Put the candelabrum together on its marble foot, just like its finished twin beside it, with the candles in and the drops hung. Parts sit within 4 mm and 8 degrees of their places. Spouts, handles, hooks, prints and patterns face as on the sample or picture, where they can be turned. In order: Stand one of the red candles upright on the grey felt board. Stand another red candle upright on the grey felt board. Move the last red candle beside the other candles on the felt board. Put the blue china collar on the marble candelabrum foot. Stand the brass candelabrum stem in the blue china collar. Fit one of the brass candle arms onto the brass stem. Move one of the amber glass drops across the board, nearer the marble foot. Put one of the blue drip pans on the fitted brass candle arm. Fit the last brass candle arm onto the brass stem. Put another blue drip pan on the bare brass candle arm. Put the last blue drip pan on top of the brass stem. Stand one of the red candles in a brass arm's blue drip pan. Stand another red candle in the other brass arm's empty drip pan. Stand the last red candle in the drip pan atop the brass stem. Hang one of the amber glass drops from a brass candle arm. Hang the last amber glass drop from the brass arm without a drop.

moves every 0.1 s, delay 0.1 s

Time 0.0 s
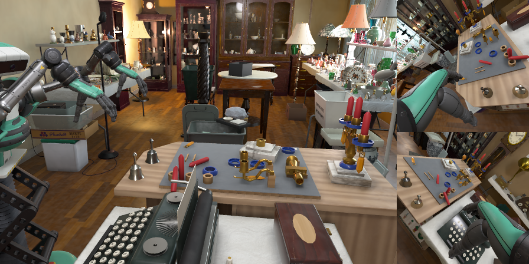C518 R414564491500600500598500522096t515488623i521606624m504606625r487607622l472604602e345569437 L424564588500600500402500478096t515512623i521394624m504394625r487393622l472396602e347554638

hold
B502500499
B506502497
B512503493
B519505490
B524506488
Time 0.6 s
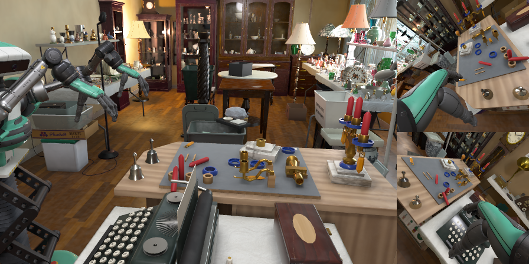C518 R416564491501600500598499521096t515488623i521606624m504606625r487607622l472604602e346568438 L427564587500600500402500479096t515512623i521394624m504394625r487393622l472396602e350554639

R503501501 B529507485
B533508483
B535509482
B536509481
B537509480
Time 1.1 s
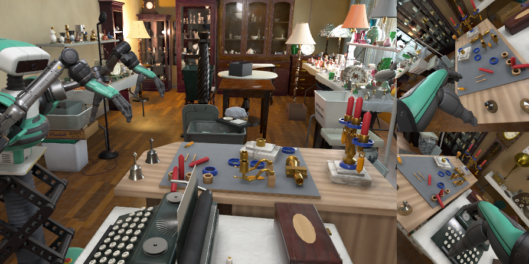C518 R428564491500600500599500515096t515488623i521606624m504606625r487607622l472604602e355569442 L446564586500600500401500485096t515512623i521394624m504394625r487393622l472396602e370554642

B537509480
B536509481
B534508483
L499499500 B530508484
B525507487
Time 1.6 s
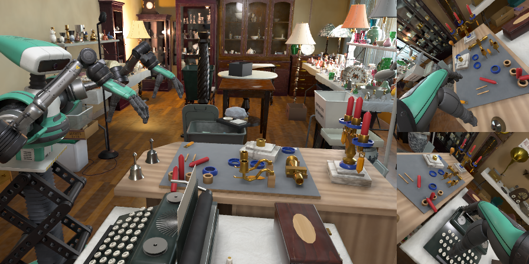C518 R442564490500600500600500508096t515488623i521606624m504606625r487607622l472604602e365569446 L466565584500600500400500492096t515512623i521394624m504394625r487393622l472396602e395554644

B520505489
B514503492
B508502496
hold
hold
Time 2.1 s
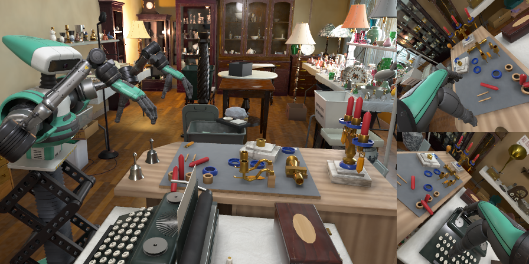C518 R448565489500600500600500505096t515488623i521606624m504606625r487607622l472604602e370569447 L475565582500600500400500496096t515512623i521394624m504394625r487393622l472396602e407554645

hold
hold
hold
hold
hold
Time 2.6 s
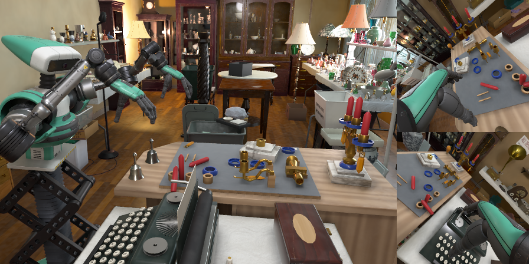C518 R448564489500600500600500505096t515488623i521606624m504606625r487607622l472604602e370568447 L474564582500600500400500495096t515512623i521394624m504394625r487393622l472396602e407554645

Li501500500m501500500r500516501l500505502
Li502500500r500544493l502529507
Li502500500m502500500r502561465l506557491
Lr503546448l507557463
Lr502517459l504530455
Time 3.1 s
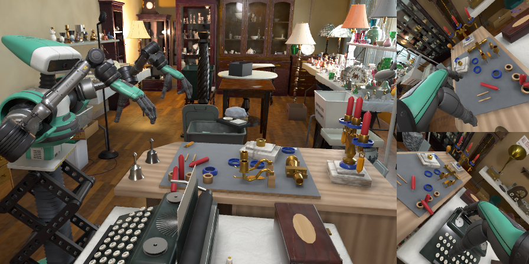C518 R448564489500600500600500505096t515488623i521606624m504606625r487607622l472604602e370569447 L474564582500600500400500495096t515512623i523395624m506394625r489452599l476444602e407554645

Lr501503483l500506469
Lr500500497l500500490
L500500500t500499500i500505501m500502500r500500495l501500496
L503508498501504500500t500493501i500510501m500507500
L506520495502509499500t500489501i501514501m500512500r500500497
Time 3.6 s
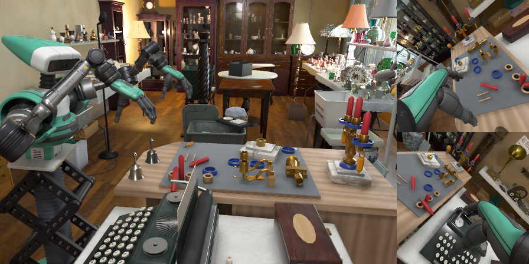C518 R448564489500600500600500505096t515488623i521606624m504606625r487607622l472604602e370569447 L475565582500600500400500496096t515511623i523398625m506395625r490460568l479461561e407554645

L510532492502513499500t500485501i501512500m500512500
L513539491503516499500t500488500i500511500m500512500
L515542490503517498500t500488500i500511500m500512500
L514543490503518498500t500487500i500511500m500512500
L514543490503518498500t500489500i500505500m500512500e502519500
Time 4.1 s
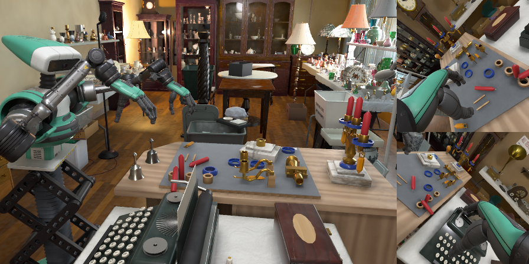C518 R448564489500600500600500505096t515488623i521606624m504606625r487607622l472604602e370569447 L481584577503600505403501524059t515491624i524418626m506415625r490460566l479461560e409563646

L514543490503518498500t500496500i500505500m500505500
L514542490503518498500t500497500m500504500
L514543489503518498500t500499500i500502500m500501500l500500499
L514543489503518498500t500493499i500504499m500505499r500500498l500500498
L514542490503517499500t500501500i500501500m500501500r500500499l500499500
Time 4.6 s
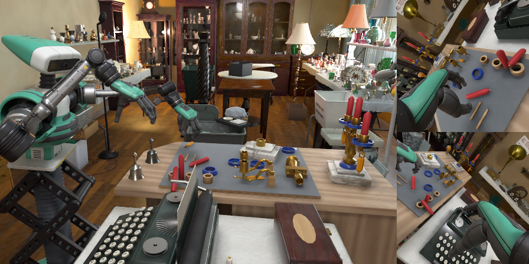C518 R448564489500600500600500505096t515488623i521606624m504606625r487607622l472604602e370568447 L489608572508599510417501556043t515483624i524425626m506424625r490460566l479461559e410575643

L511539492503515499500t499500500i500499500r500500501l500500501
L508536494502512498500t500502500r500500501l500500501
L505529496501507498500
L502521498e500506497
L500512500
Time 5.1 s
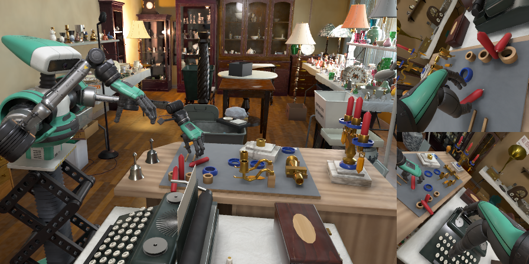C518 R448564489500600500600500505096t515488623i521606624m504606625r487607622l472604602e370568447 L495627568513598512431500572042t515482624i524425625m506425625r490460566l478461560e411584637

L500504501500500500500
hold
hold
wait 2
L499504500
L499510500
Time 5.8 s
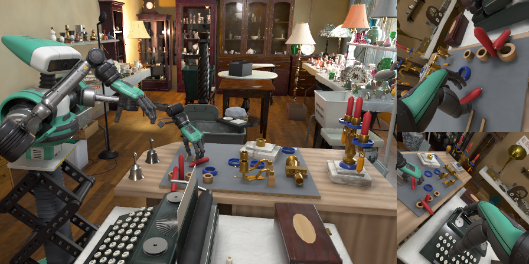C518 R448564489500600500600500505096t515488623i521606624m504606625r487607622l472604602e370568447 L495629568513598512431500572042t515482624i524425625m506425625r490460566l478461560e411584637

L499513500499500500500
L500513500
L500513500
L500512500
L500506500
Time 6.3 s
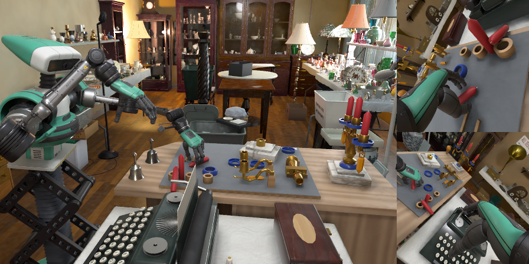C518 R448564489500600500600500505096t515488623i521606624m504606625r487607622l472604602e370568447 L494636568512599511431500572042t515482624i524425625m506425625r490460566l478461560e410588637

hold
hold
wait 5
Lt500495500i500505500m500505500
hold
Li500505500m500505500
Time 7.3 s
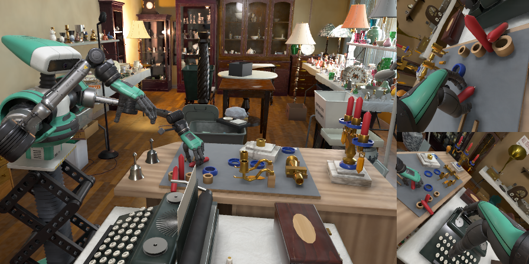C518 R448564489500600500600500505096t515488623i521606624m504606625r487607622l472604602e370568447 L495637568513599511431500572037t515480624i524427625m506428625r490460566l478461560e410589636

Lt500496500i500505500m500505500
Li500505500m500505500
Lt500497500i500505500m500505500
Lt500497500i500505500m500505500
Lt500496500i500505500m500505500
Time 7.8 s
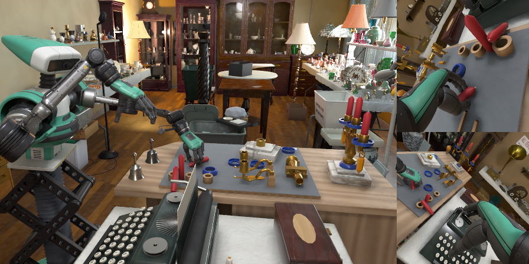C518 R448564489500600500600500505096t515488623i521606624m504606625r487607622l472604602e370568447 L495637568513599511431500572024t515475624i524435625m506436625r490460566l478461560e410589636

Lt500496500i500505500m500505500
Lt500501500i500506500m500501500
Lt500497499i499502499m500502499
L499500500t501491498i499502498m500503498r500500498l501500498
Lt501487497i499503498m500505498r500500497
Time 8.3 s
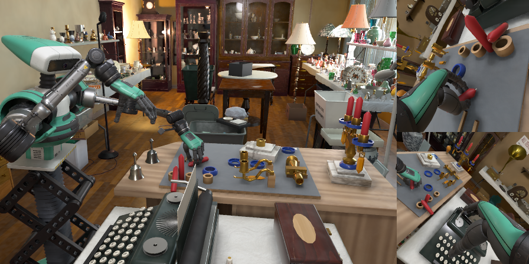C518 R448564489500600500600500505096t515488623i521606624m504606625r487607622l472604602e370568447 L495637568513599511431500572019t515474624i524440626m506439625r490460566l479461560e410589636

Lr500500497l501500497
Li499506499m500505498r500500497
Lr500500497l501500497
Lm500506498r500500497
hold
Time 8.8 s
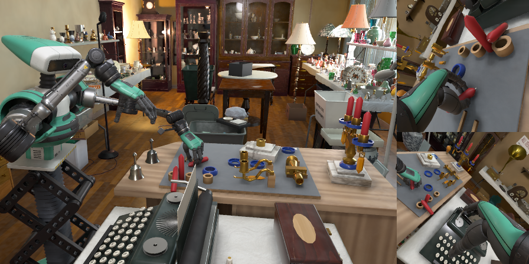C518 R448564489500600500600500505096t515488623i521606624m504606625r487607622l472604602e370568447 L494637568513599511431500572017t515472624i524439626m506439625r490460561l479461555e410589637

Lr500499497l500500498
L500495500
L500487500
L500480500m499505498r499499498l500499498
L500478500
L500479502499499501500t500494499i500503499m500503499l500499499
